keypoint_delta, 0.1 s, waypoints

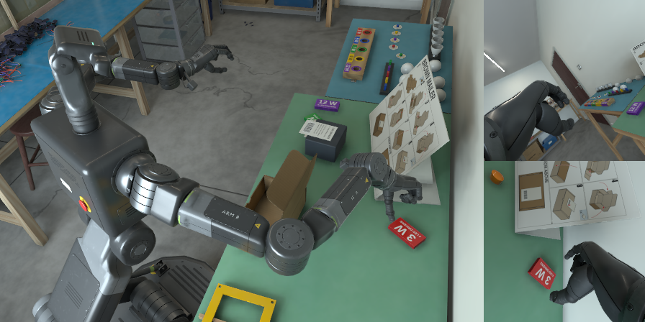R 365 926 705, 24 91 -34, 80 2 60, 53, tips 15 0 124, 15 93 125, 6 44 74, -10 40 66, -21 39 59. L -122 772 1269, 64 62 46, -50 79 -36, 30, tips 15 -24 125, 23 -69 125, 6 -69 125, -10 -40 66, -21 -39 59. Base. Camera 1825, -6 70 71, 100 9 0

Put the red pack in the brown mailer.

R511518498502501502498499492t500499501i500500501m500500501r500500499l500500500 L499500500499503498503496501t500500500i500500500m500500500r500500500l500500500 B500500501
